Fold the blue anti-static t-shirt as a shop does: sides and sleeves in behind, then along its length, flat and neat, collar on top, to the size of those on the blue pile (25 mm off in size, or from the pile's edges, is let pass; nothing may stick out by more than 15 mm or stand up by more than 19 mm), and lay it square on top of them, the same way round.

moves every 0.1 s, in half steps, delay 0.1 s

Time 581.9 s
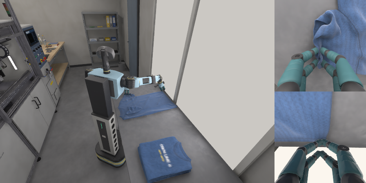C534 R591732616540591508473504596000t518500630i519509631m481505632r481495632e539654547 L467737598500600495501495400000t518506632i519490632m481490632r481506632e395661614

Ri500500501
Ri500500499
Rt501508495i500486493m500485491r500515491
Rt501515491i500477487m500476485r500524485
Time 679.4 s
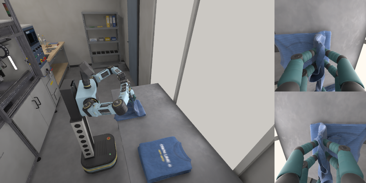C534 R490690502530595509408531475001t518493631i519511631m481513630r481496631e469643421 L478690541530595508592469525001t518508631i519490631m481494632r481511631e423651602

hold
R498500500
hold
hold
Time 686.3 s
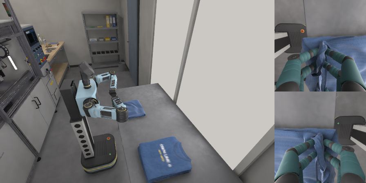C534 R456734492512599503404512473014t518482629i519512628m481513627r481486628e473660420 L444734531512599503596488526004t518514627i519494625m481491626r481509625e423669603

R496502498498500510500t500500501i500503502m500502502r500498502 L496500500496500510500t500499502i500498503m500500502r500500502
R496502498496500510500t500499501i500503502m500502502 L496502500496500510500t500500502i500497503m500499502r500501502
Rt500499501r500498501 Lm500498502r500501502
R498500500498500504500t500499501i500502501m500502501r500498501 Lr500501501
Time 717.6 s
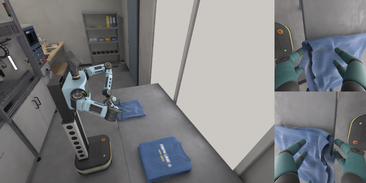C534 R454733491540591511412541476071t519456631i519544631m481544631r481456631e454655417 L442732532539591511588459525072t519544631i519456631m481456631r481544631e416636586

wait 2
R492500498500500502500
R486500497498500504500
R480500495
R480500495498500504500
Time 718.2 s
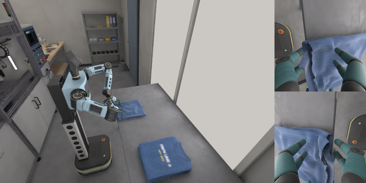C534 R453733491538592511412540476071t519456631i519544631m481544631r481456631e454655417 L442732532539591511588459525072t519544631i519456631m481456631r481544631e416636587

R484500497498500506500
R490498498498500508500
R496496498498500508500
R498496498498500508500
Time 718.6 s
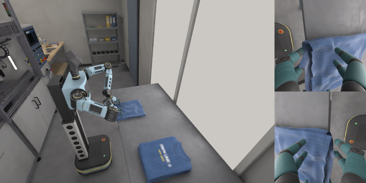C534 R450733490535593510410537475071t519456631i519544631m481544631r481456631e454655417 L442732532539591511588459525072t519544631i519456631m481456631r481544631e416636587

R498494500496500508500
R498494500496500508500
R498494500498498506500
R500494500498500506500
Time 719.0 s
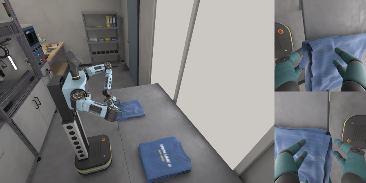C534 R450732490531595508409532475071t519456631i519544631m481544631r481456631e454654417 L442732532539591511588459525072t519544631i519456631m481456631r481544631e416636587

hold
R498496500500500502500
R498498500
hold
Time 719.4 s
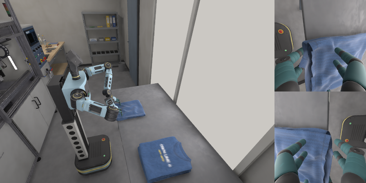C534 R450731490528596508408529474071t519456631i519544631m481544631r481456631e454654416 L442732532539591511588459525072t519544631i519456631m481456631r481544631e416636587

hold
R492500498500500496500
R488502499502500492500
R482502497504500490500
R482502497503500488500
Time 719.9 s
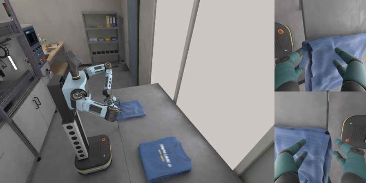C534 R449731490531595509409532474071t519456631i519544631m481544631r481456631e454654417 L442732532539591511588459525072t519544631i519456631m481456631r481544631e416636587

R480502497503500486500
R480504497503500486500
R480504497505500484500
R482504499505500484500
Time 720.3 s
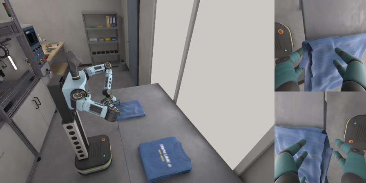C534 R446732489538592511412540475071t519456631i519544631m481544631r481456631e454656418 L442732532539591511588459525072t519544631i519456631m481456631r481544631e416636587

R482506499505500482500
R484508499505500482500
R484510499505500482500
R484510499505500480500e499518524
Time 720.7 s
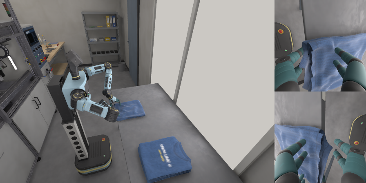C534 R444733489548587514416550477071t519456631i519544631m481544631r481456631e454659420 L442732532539591511588459525072t519544631i519456631m481456631r481544631e416636587

R484512499505500480500
R484514499505500480500
R486516499505500480500
R488516501507500478500
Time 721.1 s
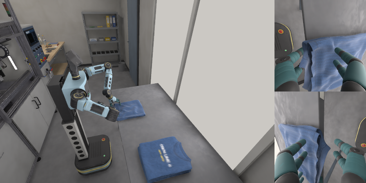C534 R441735489558580516423560478071t519456631i519544631m481544631r481456631e453663424 L442732532539591511588459525072t519544631i519456631m481456631r481544631e416636587

R490516500507500478500
R492518502507500478500
R494520502507500478500
R498520504507500476500e483538515
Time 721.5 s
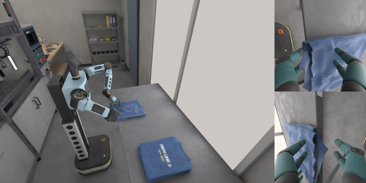C534 R440738490568571519432571481071t519456631i519544631m481544631r481456631e452669428 L442732532539591511588459525072t519544631i519456631m481456631r481544631e416636587

R500520504507500476500e476546503
R504518504507500478500e474546493
R516514505505500482500e477534483
R530506509503500488500e485520475
